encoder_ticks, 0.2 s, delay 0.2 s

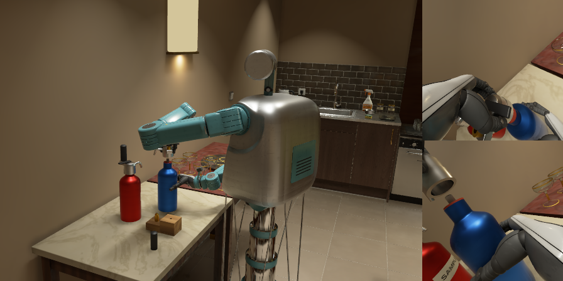R joints 41 -2 -97 65 128 49 11, 456 173 984, 39 89 -24, 92 -40 0, 96, tips 16 -13 123, 21 106 124, 4 99 125. L joints 72 41 -72 122 42 -104 89, 454 176 1163, 0 0 -100, -94 -33 0, 43, tips 17 -17 124, 25 -76 125, 6 -75 125. Torso joints 478. Base. Camera -866 1311 1668, 65 -71 -25, -73 -68 3
2511,2030,949,2782,3508,2609,2177,96,16,-13,123,21,106,124,4,99,125,2872,2513,1229,3439,2530,867,3057,43,17,-17,124,25,-76,125,6,-75,125,478,0,0,2048

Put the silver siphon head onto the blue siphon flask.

2511,2028,949,2780,3507,2608,2179,77,16,33,126,20,78,129,4,84,125,2873,2513,1230,3438,2531,867,3056,28,21,-57,111,22,-55,120,6,-57,119,478,0,0,2048
